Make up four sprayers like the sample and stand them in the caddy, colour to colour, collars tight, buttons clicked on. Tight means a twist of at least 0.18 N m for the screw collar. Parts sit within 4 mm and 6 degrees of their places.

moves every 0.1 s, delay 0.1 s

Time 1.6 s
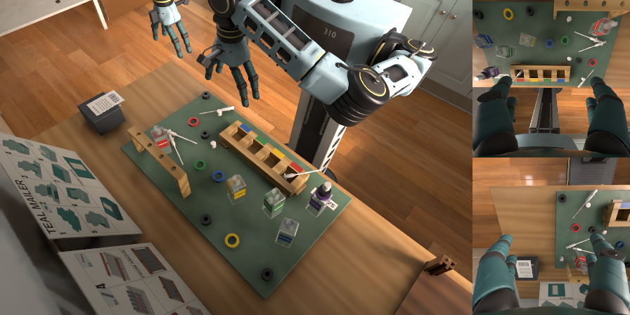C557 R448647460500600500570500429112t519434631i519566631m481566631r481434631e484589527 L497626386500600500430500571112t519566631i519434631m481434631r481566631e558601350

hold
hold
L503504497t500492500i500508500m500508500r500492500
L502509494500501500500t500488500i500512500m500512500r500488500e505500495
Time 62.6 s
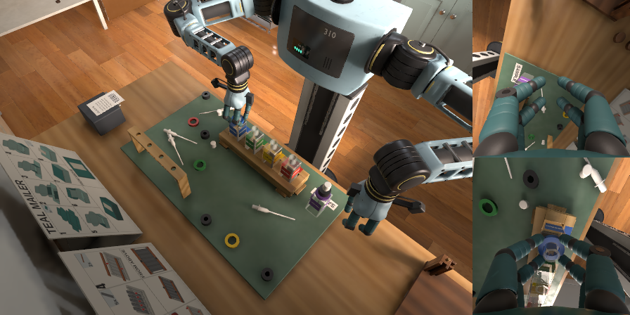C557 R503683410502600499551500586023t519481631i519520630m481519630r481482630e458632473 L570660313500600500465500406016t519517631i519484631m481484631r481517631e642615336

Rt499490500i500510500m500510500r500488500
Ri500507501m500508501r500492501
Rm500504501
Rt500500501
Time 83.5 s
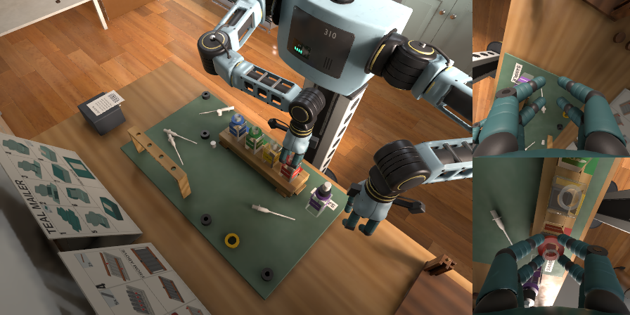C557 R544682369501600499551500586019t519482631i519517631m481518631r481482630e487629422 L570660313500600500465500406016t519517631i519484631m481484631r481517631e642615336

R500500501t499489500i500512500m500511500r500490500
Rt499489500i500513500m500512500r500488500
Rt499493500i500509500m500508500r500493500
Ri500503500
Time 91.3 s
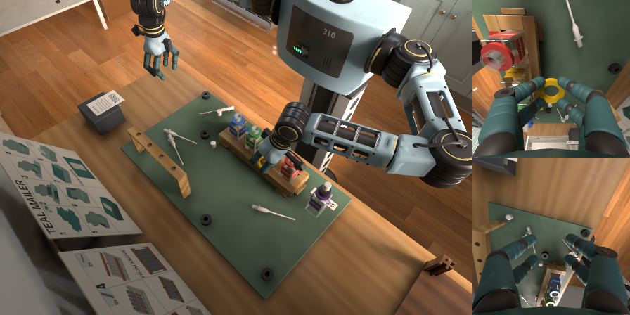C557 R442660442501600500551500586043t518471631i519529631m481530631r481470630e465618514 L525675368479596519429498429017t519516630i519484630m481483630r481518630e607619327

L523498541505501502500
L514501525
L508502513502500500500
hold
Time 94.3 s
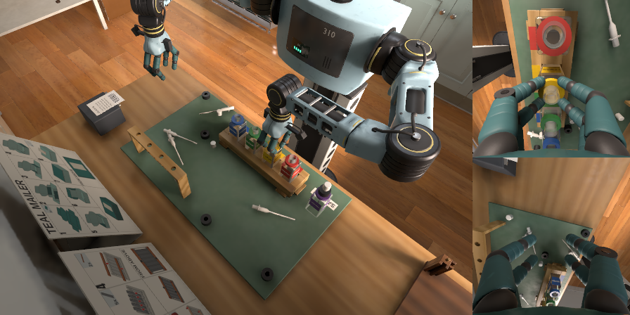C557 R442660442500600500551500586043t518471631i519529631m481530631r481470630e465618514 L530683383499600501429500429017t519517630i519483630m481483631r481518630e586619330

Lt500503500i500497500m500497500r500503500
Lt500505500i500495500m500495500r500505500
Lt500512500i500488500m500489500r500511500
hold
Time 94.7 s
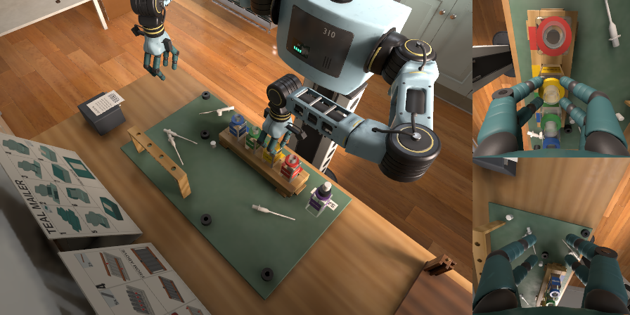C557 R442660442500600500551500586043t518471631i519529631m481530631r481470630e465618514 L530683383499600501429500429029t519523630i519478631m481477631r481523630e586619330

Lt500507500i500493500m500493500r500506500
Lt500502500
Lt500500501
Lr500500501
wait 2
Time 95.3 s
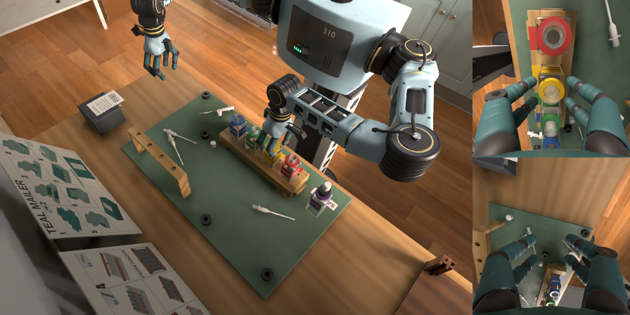C557 R442660442500600500551500586043t518471631i519529631m481530631r481470630e465618514 L530683383499600501429500429042t519529631i519471631m481470631r481529631e586619330

hold
L502490500e500492499
L501479500
L500468497500499500500
L498464493500498500500t499495500i500504501m500505501r500494500
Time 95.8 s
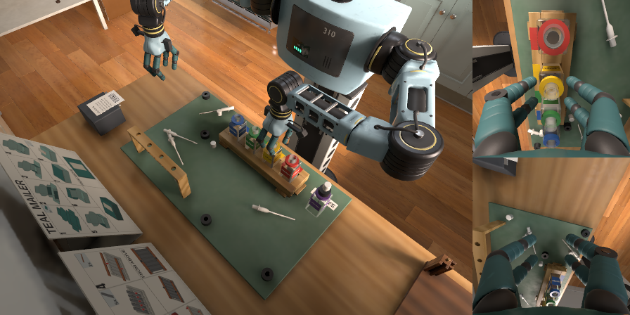C557 R442660442500600500551500586043t518471631i519529631m481530631r481470630e465618514 L530678383499600501429500429042t519529631i519471631m481470631r481529631e586616330

L492473480500494500500
L485488467500491500500t500495500i500504500m500505500r500494500
L478508453500485500500t500495500i500505500m500506500r500495500
L473523443500481500500t500497499i500504499m500505499r500496499
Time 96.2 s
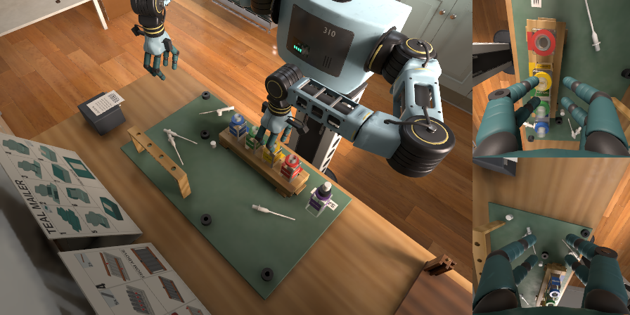C557 R442660442500600500551500586043t518471631i519529631m481530631r481470630e465618514 L526672374499600501436500423032t519523631i519475631m481476631r481523631e589614329

L471536439500477499500t500494498i500510497m500510497r500491497
L471543439499476499500t500498499i500502499m500503499r500497499
L473548443499477500500t500496500i500506499m500506499r500493499
L477549448498480500500t500502501i500498501m500497501r500504501
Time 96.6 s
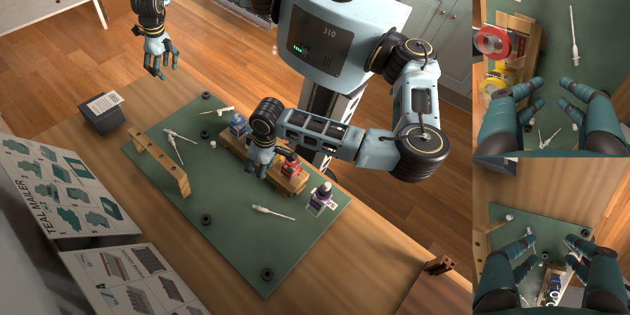C557 R442660442500600500551500586043t518471631i519529631m481530631r481470630e465618514 L517684356501600502456502410022t518519630i519481630m481482630r481517630e588619329

L483545460498484501500r500504501
L489537473498489501500i500497501m500496501
L494524485i500498501
hold
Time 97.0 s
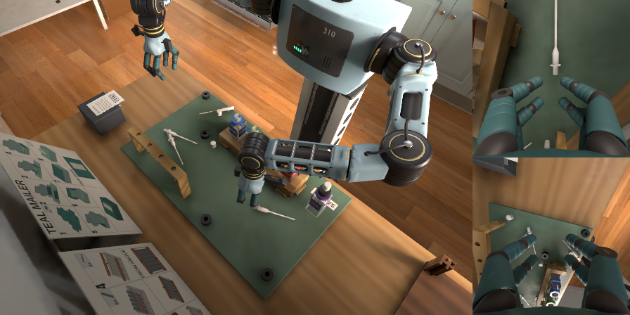C557 R442660442500600500551500586043t518471631i519529631m481530631r481470630e465618514 L512697345501600501470501405025t518521631i519479631m481480631r481521631e585625331

hold
hold
hold
L502510499
L502519499
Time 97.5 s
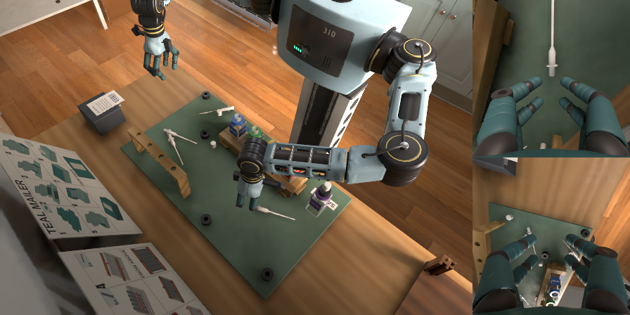C557 R442660442500600500551500586043t518471631i519529631m481530631r481470630e465618514 L511698344500600500471500404026t518521631i519479631m481479631r481521631e585626331

L502527499
L501527500
L501523500e494508503
L501516500
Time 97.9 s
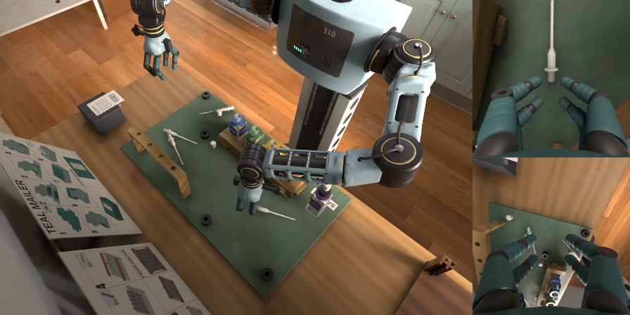C557 R442660442500600500551500586043t518471631i519529631m481530631r481470630e465618514 L511706344500600500471500404026t518521631i519479631m481479631r481521631e584629332

hold
L501504500
L501501500
Lt500496500i500505500m500504500r500496500
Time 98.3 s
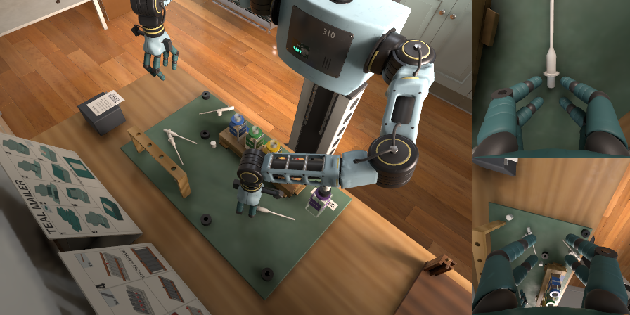C557 R442660442500600500551500586043t518471631i519529631m481530631r481470630e465618514 L511709344500600500471500404026t518521631i519479631m481479631r481521631e583630332

hold
Lt500496500i500505500m500504500r500496500
Lt500496500i500505500m500504500r500496500
Lt500496500i500505500m500504500r500496500
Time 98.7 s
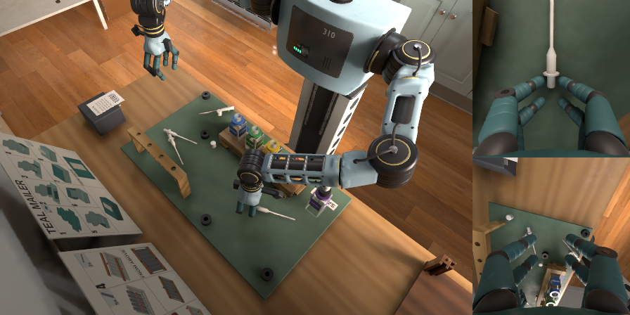C557 R442660442500600500551500586043t518471631i519529631m481530631r481470630e465618514 L511709344500600500471500404018t518517631i519483631m481483631r481517631e583630332

Lt500496500i500505500m500504500r500496500
Lt500496500i500505500m500504500r500496500
Lt500496500i500505500m500504500r500496500
Lt500501500i500500499m500504500r500496500
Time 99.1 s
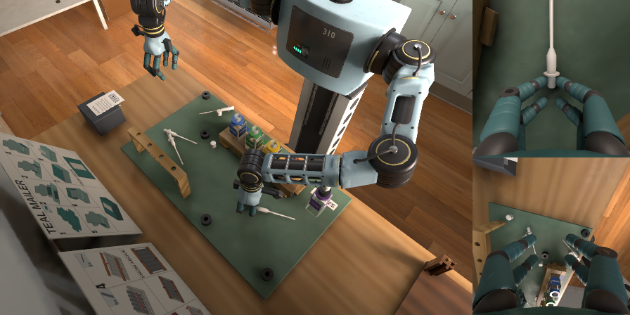C557 R442660442500600500551500586043t518471631i519529631m481530631r481470630e465618514 L511709344500600500471500404009t518513631i519488632m481487631r481513631e583630332

Li500500499m500504500r500496500
Lm500504500r500496500
Lm500504500r500496500
Lt500499500i500501500m500501500r500499500
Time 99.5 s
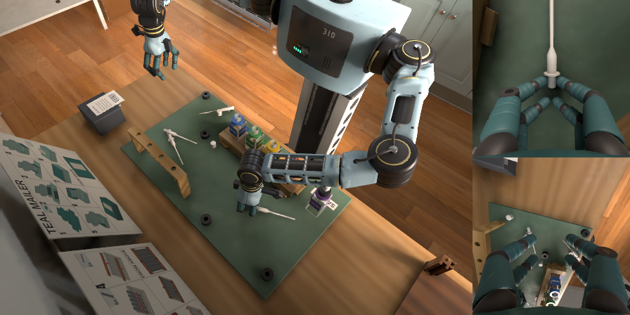C557 R442660442500600500551500586043t518471631i519529631m481530631r481470630e465618514 L511709344500600500471500404011t518514631i519487631m481492631r481508631e583630332

Lt500496499i500505498m500503498r500496498
Lm500503498
L502494500500500501500i500505498m500504498
L502483500500502503500m500503499
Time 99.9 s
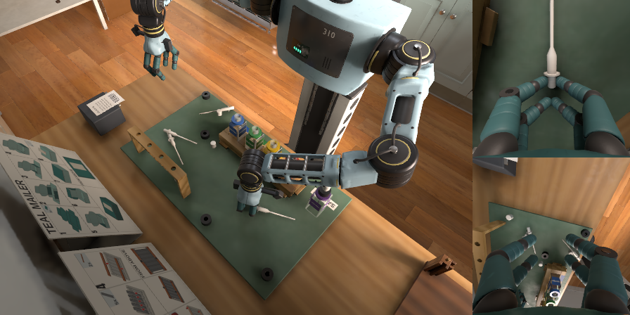C557 R442660442500600500551500586043t518471631i519529631m481530631r481470630e465618514 L511709344500600500471500404009t518513631i519488631m481493630r481506630e584630332

L504468501502506507500
L506451503505513514500
L511441505510520521500
L516435507514526526500
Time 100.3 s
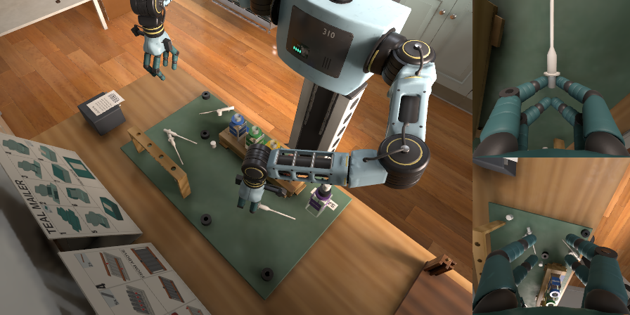C557 R442660442501600500551500586043t518471631i519529631m481530631r481470630e465618514 L512699344491600503463499407008t518513631i519488631m481493630r481507630e593625328

L520435510519530529500
L522437512522532530500
L524440513526534530500
L525444515529534528500
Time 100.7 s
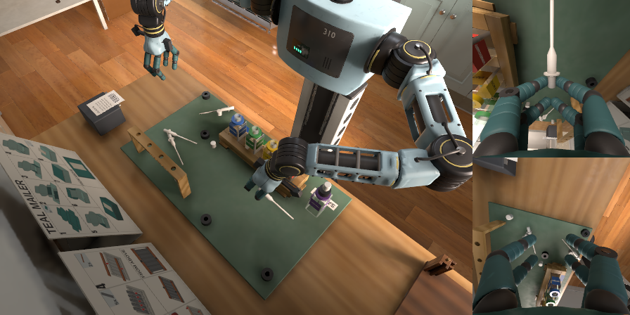C557 R442660442501600500551500586043t518471631i519529631m481530631r481470630e465618514 L517679348467590529436501423008t518513631i519488631m481493630r481507630e614624327

L527446516532535526500
L528447517535535523500
L530448520537535520500
L532449523539534517500
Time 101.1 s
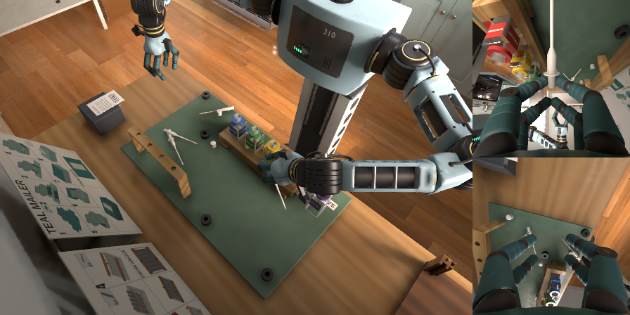C557 R442660442500600500551500586043t518471631i519529631m481530631r481470630e465618514 L526661354464564568412501453008t518513631i519488631m481493630r481507630e621626329

L534450526538533513500
L537453528536530509500e490510500
L537461527531526506500
L532475524524520503500
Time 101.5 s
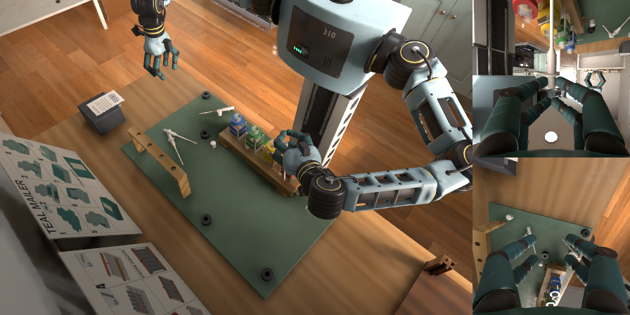C557 R442660442500600500551500586043t518471631i519529631m481530631r481470630e465618514 L537646363486528595401500485008t518513631i519488631m481493630r481507630e619630329

L524486517516513502500
L514495510509508500500
L507498505
hold
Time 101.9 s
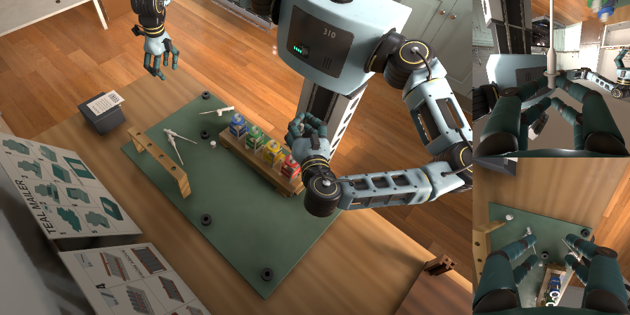C557 R442660442500600500551500586043t518471631i519529631m481530631r481470630e465618514 L544640369499511599400499499008t518513631i519488631m481493630r481507630e619631329

hold
hold
hold
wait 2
L501500501
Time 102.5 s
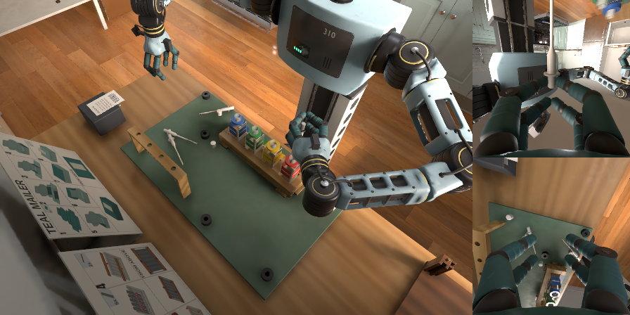C557 R442660442500600500551500586043t518471631i519529631m481530631r481470630e465618514 L544640369501510599400500501008t518513631i519488631m481493630r481507630e619631329

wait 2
L500505501
L500511501500499501500i500503499m500502499r500498499
L500517501
L501521501
L501524501
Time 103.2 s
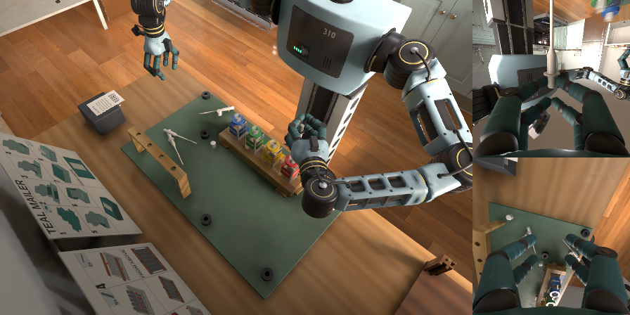C557 R442660442500600500551500586043t518471631i519529631m481530631r481470630e465618514 L544644369500510599400499500008t518513631i519488631m481493630r481507630e619633329

L501527501t500498499
L501530500
L501533499r500499500
L501534498
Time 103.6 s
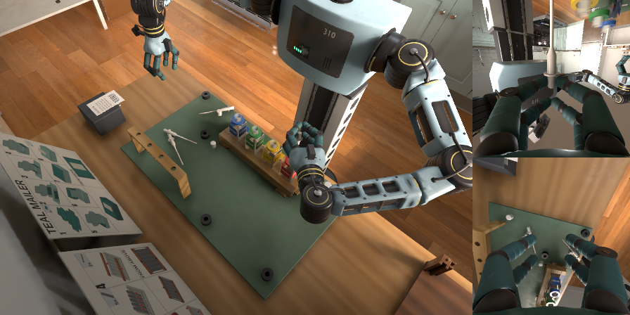C557 R442660442500600500551500586043t518471631i519529631m481530631r481470630e465618514 L544653369500510599400499500009t518513631i519488631m481493630r481507630e618636330

L501534498m500501500
L501531499
L501529500
L501525500
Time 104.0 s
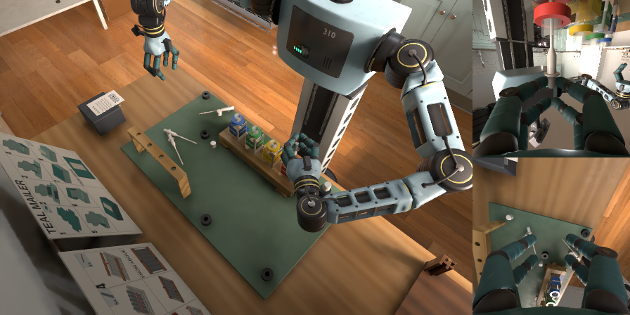C557 R442660442500600500551500586043t518471631i519529631m481530631r481470630e465618514 L544663368500510600400499500009t518513631i519488631m481493631r481507631e616640331

L501523500
L501518500
L501514501
L501509501
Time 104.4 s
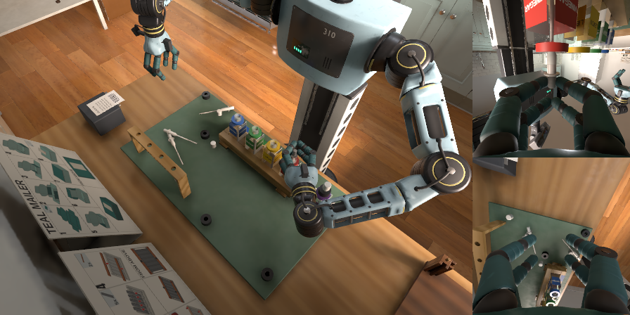C557 R442660442500600500551500586043t518471631i519529631m481530631r481470630e465618514 L544670368500510599400499500009t518513631i519488631m481493631r481507631e615642332

hold
hold
hold
hold
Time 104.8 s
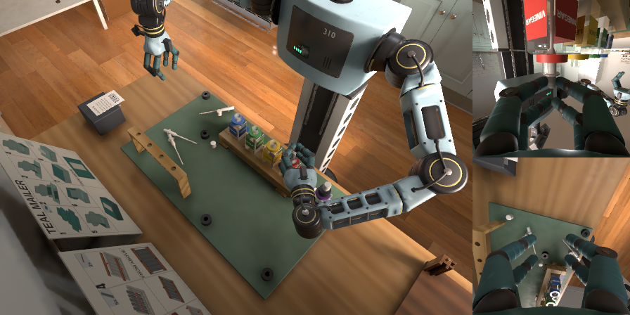C557 R442660442500600500551500586043t518471631i519529631m481530631r481470630e465618514 L544672368500510599400499500009t518513631i519488631m481493631r481507631e615643332

Lt500499500i500501500
Lt500501500i500501500m500499500r500501500
Lt500502500i500498500m500498500r500502500
Lt500504500i500496500m500495500r500505500
Lt500508500i500492500m500489500r500511500
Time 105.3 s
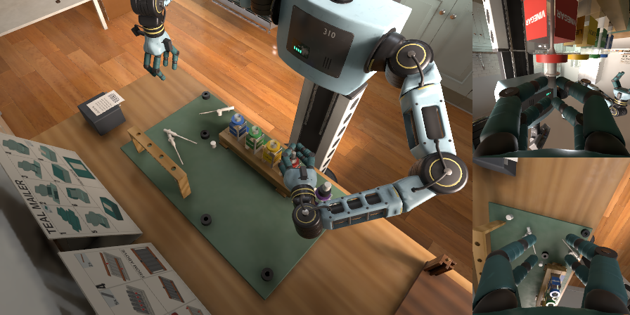C557 R442660442500600500551500586043t518471631i519529631m481530631r481470630e465618514 L544672368500510599400499500012t518515631i519487631m481491631r481509631e615643332

Lt500505500i500494500m500489500
Lr500508500
Li500498500
hold
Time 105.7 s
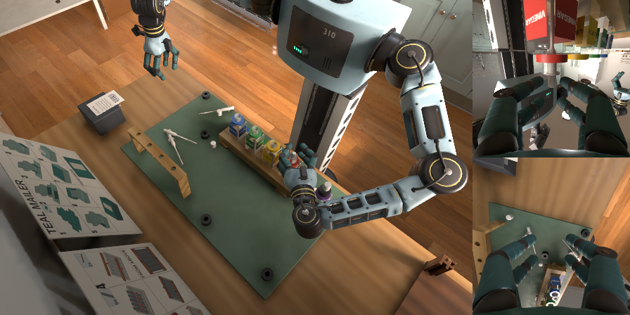C557 R442660442500600500551500586043t518471631i519529631m481530631r481470630e465618514 L544672368500510599400499500024t518520631i519480631m481480631r481519631e615643332

hold
R499508496t500504500i500495500m500496500r500504500 L501490500499500500500e501492497
R497517490500499500500 L502481498496500500500
R493533482500497500500t500504500i500495500m500496500 L507472488489501500500
R490545474500496500500t500504500i500495500m500496500r500504500e488509477 L512468476481501500500
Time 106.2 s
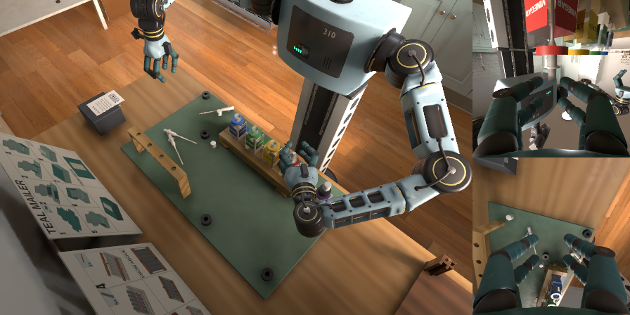C557 R441664440501600500550500587035t518474631i519525631m481526631r481473631e464619512 L544668367500514599400499500024t518520631i519480631m481480631r481520631e616639331

R488556468500495501500t500504500i500496500m500496500r500504500 L519470462472501501500
R486562464500494501500t500504500m500496500 L524474452464502502500
R486563464500493501500t500500501i500499500m500500501r500500501 L527481447458502502500
R487561466499494501500t500503499i500494498m500495499r500505499 L527485446454502502500
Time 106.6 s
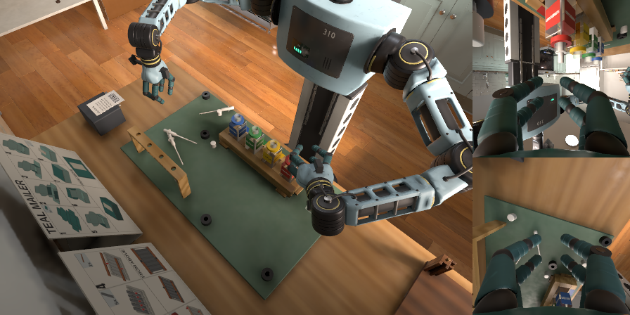C557 R436683429501600501544498590027t518478631i519521631m481523631r481477631e460624501 L550660354501547588400498502024t518520631i519480631m481480631r481520631e623629329

R489551473499495502500t500501500i500499500m500498500r500502500 L527489447452502502500
R492538479t500503499i500496499m500495499r500504499 L527492448451503501500
R496523488t500499501i500502501m500501501r500499501 L527495448451503501500
Rm500501501r500500501 L528497447452503501500
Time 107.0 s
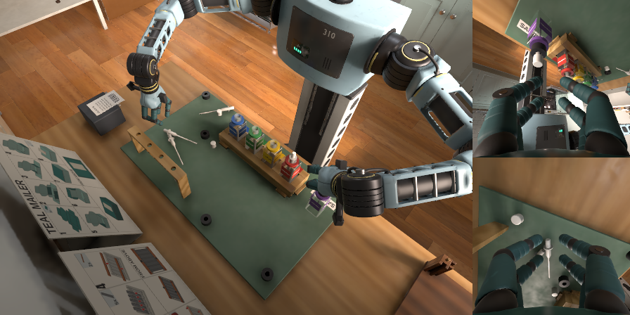C557 R433697421501600501540499592023t518480631i519519630m481520631r481479630e458629492 L559659336501585553400498505024t518520631i519480631m481480631r481520631e631621331

L527498446455502501500
L527499448460502501500
L523500455469502501500
L518501465478502500500
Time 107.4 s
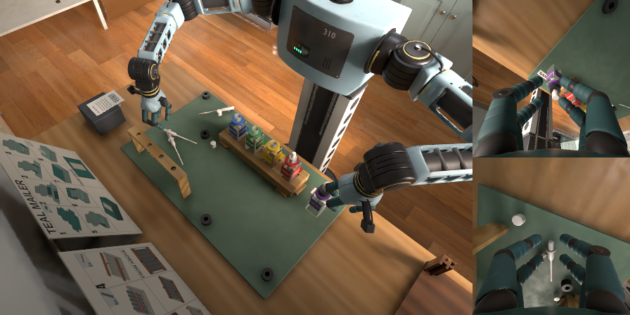C557 R433698420500600500540500592026t518478631i519520631m481521631r481479631e458630492 L566659321500599515400499507024t518520631i519480631m481480631r481520631e637619333

L512501478487501500500
L506501489
hold
hold
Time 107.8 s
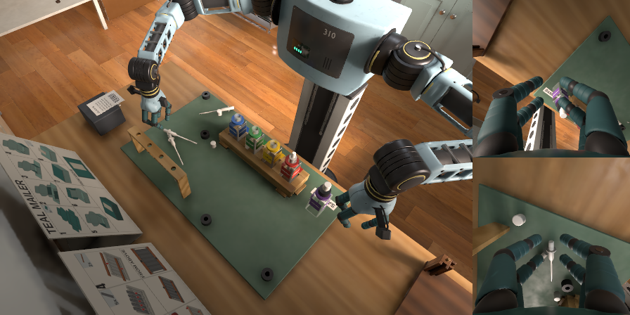C557 R433698420500600500540500592026t518478631i519520631m481521631r481479631e458630492 L570659313500600500400500508024t518520631i519480631m481480631r481520631e642618336

hold
hold
hold
R499500501
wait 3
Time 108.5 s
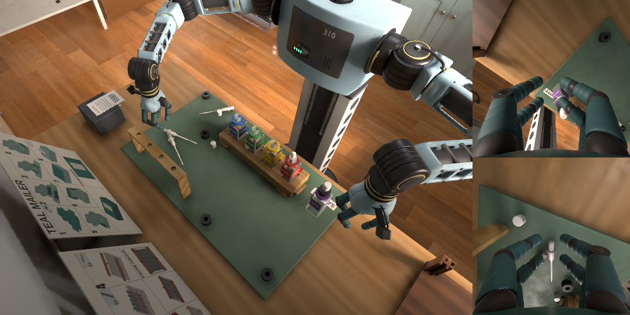C557 R433698420500600500540500592026t518478631i519520631m481521631r481479631e458630492 L570659313500600500400500508024t518520631i519480631m481480631r481520631e642618336

R500509501
R500518502
R500526502
R500527502499499499500
